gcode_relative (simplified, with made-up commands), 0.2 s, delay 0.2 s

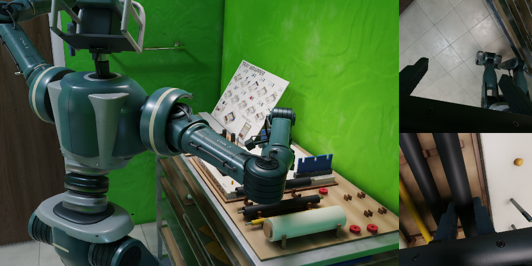R 239 -450 67, 0 0 -100, 66 75 0, 25. L 356 412 328, 0 0 -100, 0 -100 0, 110. Base. Camera -768 -771 640, 80 46 -37, 51 -86 3

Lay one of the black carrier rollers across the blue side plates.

T1 G91 G1 X21.1 Y0.3 Z31.5 A0.0 B-0.2 C-6.5 S13.6
